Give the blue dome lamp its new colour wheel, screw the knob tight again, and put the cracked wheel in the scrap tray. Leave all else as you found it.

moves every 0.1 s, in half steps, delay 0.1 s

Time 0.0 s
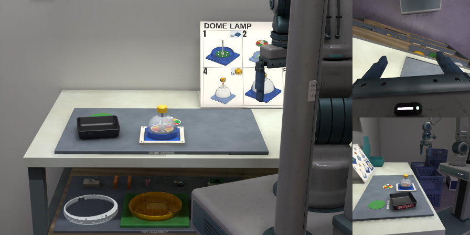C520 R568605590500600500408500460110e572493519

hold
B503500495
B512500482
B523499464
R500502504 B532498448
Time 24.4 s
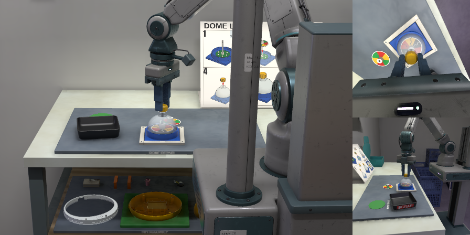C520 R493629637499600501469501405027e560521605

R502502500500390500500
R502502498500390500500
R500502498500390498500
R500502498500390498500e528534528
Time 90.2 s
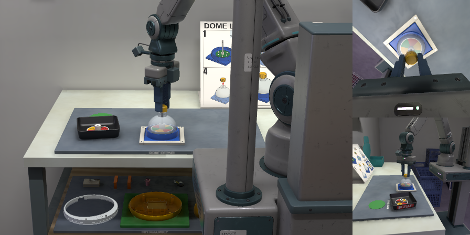C520 R493630637499600501557500582027e532513583

hold
R500500500500500500500
hold
hold
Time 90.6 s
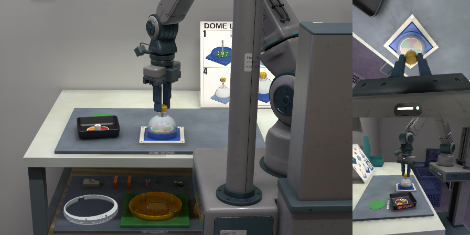C520 R493630637499600501560500580027e531513583

R500500500500500500511
hold
hold
hold
R502500500500496500500
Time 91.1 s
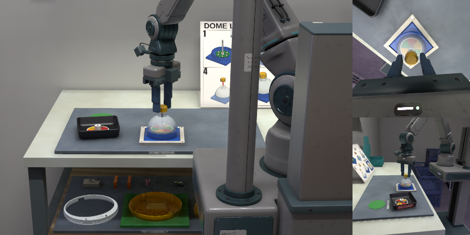C520 R493630637499600501560500580038e531513583

R502500500500484500500
R500498500500464500500
R500498500500432500500
R500500500500404500500
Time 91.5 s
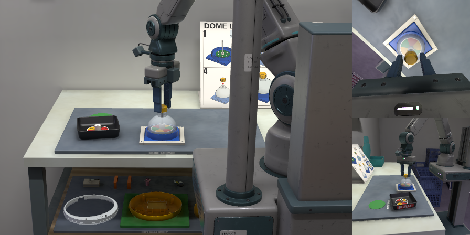C520 R493630637500600501534500594038e533513584

R500500500500394500500e532502527
R500500500500390500500
R500500500500390500500
R500500500498390500500
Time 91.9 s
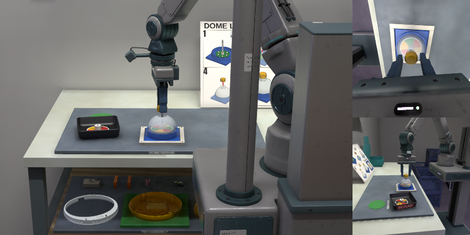C520 R493630637499600501464499593038e540513589

R500500500498390500500
R502500500500390500500
R502500498500390500500
R500500500500390500500
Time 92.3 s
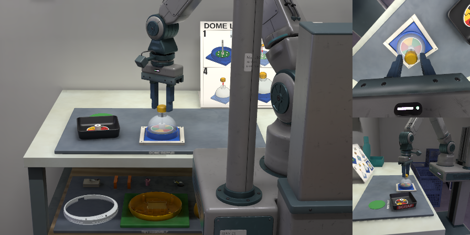C520 R493630637500600500407499536038e546514594

R500500502500390500500e532512527
R500500500500390500500
R500500500500390500500
R500500498500390500500
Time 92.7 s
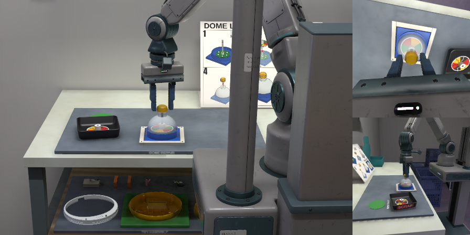C520 R493630637500600500416500445038e552517599

R500500500500390500500
R502500500500390500500e532520529
R500500500500390500500
R500500500500390500500
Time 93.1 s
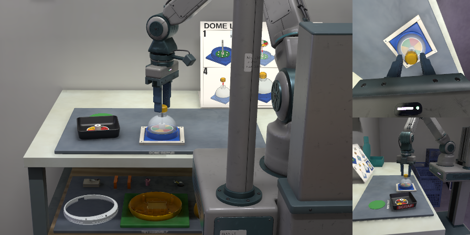C520 R493630637500600500474500403038e559521605

R500500500500390500500
R500502500500390500500e530528531
R500500500500390500500
R500500500500390500500
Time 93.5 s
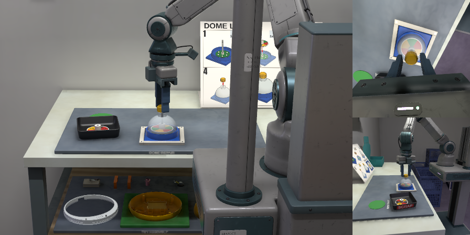C520 R493630638500600500554500416038e565526611

R500500500500390500500
R500502500500390500500e528536526
R500500500500390500500
R502500500500392500500
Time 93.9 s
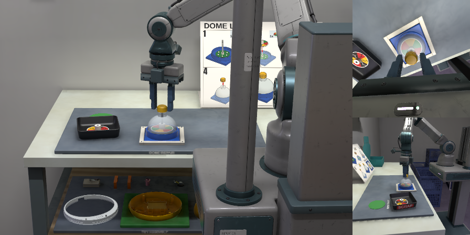C520 R494630638500600500599500484038e571534617

R500500500500390500500e522534522
R500500500500390500500
R500500500500390500500
R500500498500394500500e518536520
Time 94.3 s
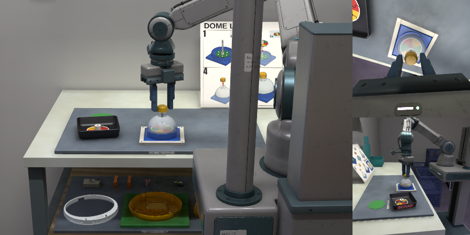C520 R494630638500600500578500562038e575541621

R500500498500420500500
R500500500500450500500
R500500500500476500500
R500500500
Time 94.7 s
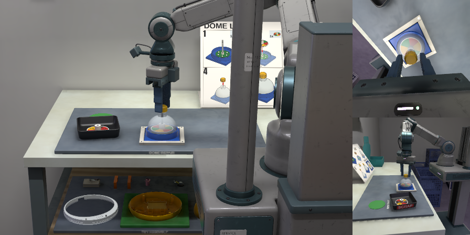C520 R494630637500600500536500593038e577545623

hold
hold
R500500500500500500462
hold
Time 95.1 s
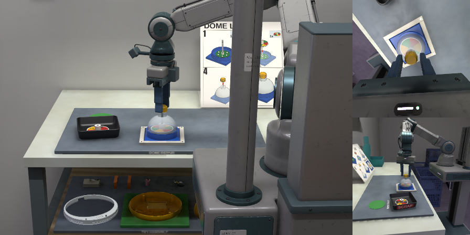C520 R494630637500600500535500594026e577545623

hold
hold
R500500500500508500500
R500500500500546500500
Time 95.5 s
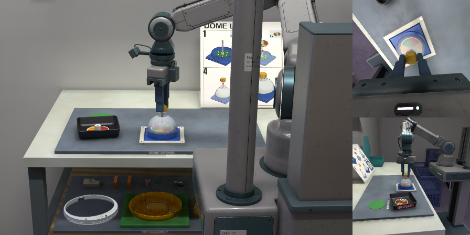C520 R494630638500600500537500593026e577545623

R500500500500584500500e489476487
R500500500500602500500
R500500500500606500500
R500500500500606500500e483468483
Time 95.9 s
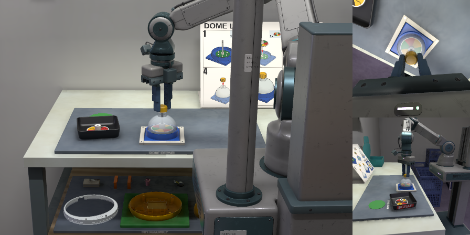C520 R494630638500600500589500546026e573538619

R500500500500606500500
R500500500500606500500
R500500500500606500500
R500500500500606500500e480472478
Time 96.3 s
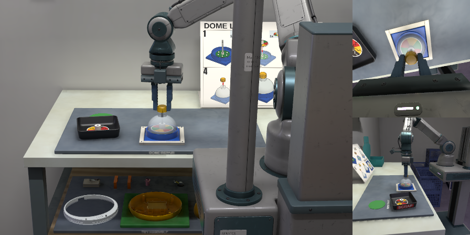C520 R493630637500600500595500468027e569531615

R500500500500604500500
R500500500500604500500
R500500500500606500500
R500500500500606498500e474476476
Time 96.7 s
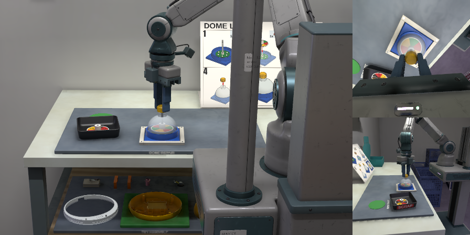C520 R493630637499600500534500406026e563525609

R500500500500606498500
R502500500500606498500
R500500500500606498500
R500500500500606500500
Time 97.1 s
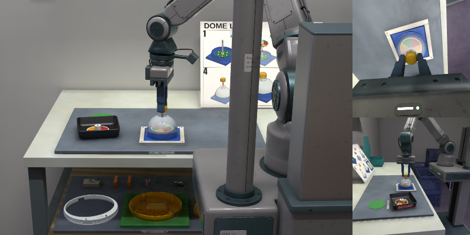C520 R493630637500600500465500406027e557520604

R500500500500606500500e476484478
R500500500500604500500
R502500500500604500500
R502500500500606500500
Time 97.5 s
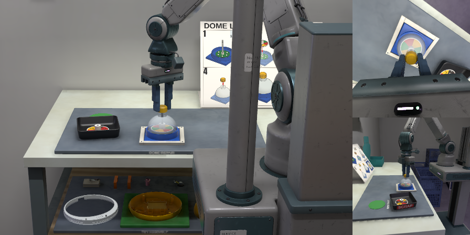C520 R493630637499600500405499469026e551517599

R500500500500606500500
R500500500500606500500
R500500500500606500500e477494482
R502500500500604500500
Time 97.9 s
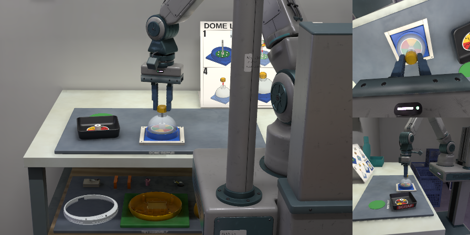C520 R493630637499600500408499538026e545515594

R502500500500604500500
R500500500500606500500
R500500500500604500500
R500500500500594500500
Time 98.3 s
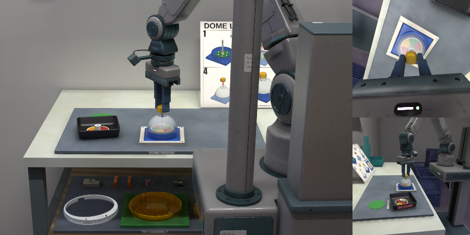C520 R493630637499600500470499595027e539513589

R502500500500584500500
R502500500500576500500
R500500500500566500500
R500500500500548500500
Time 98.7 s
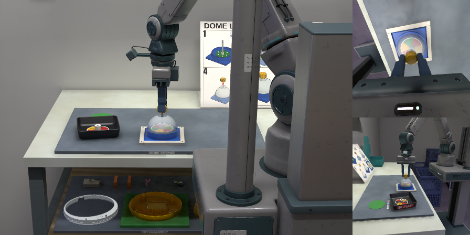C520 R493630637499600500522500597027e535513585

R500500500500482500500
hold
hold
hold
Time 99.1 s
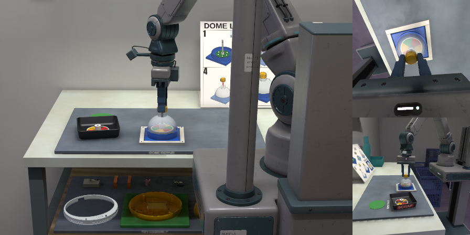C520 R493630637499600500511500599026e535513586

hold
R500500500500498500524
hold
hold
hold
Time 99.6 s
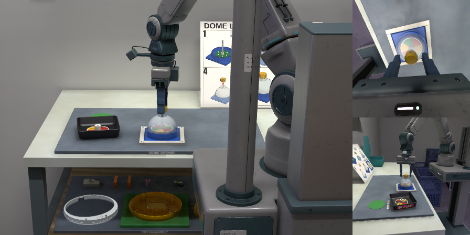C520 R493630637499600500510500599050e535513586

R502494500
R500482500
R500466500
R500444500
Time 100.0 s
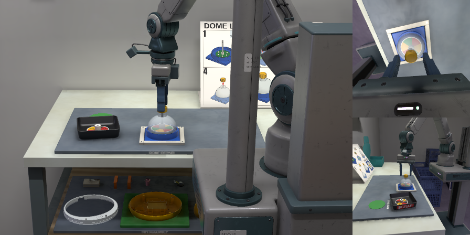C520 R493626637499600501510500600050e537512584

R500430500
R500426500
R500436500
R502454500
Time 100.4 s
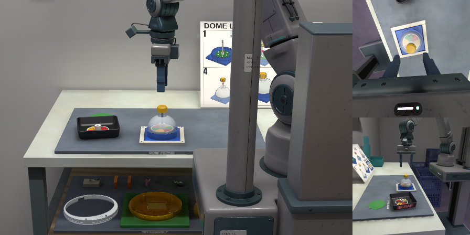C520 R493611637499600501510499600050e541507578

R502474500
R500488502
hold
hold
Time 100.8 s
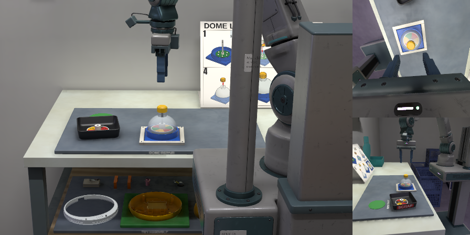C520 R493608637499600500510500600050e542506577

hold
hold
hold
hold
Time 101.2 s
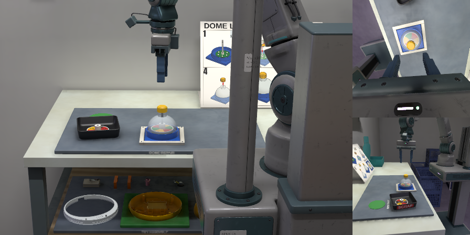C520 R493608637499600500510500600050e542506577

hold
hold
hold
hold
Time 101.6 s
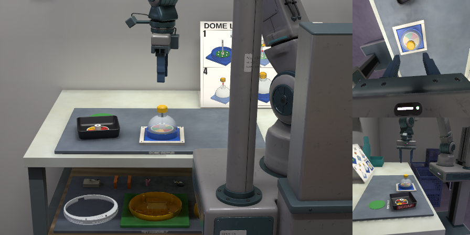C520 R493608637499600500510500600050e542506577

done
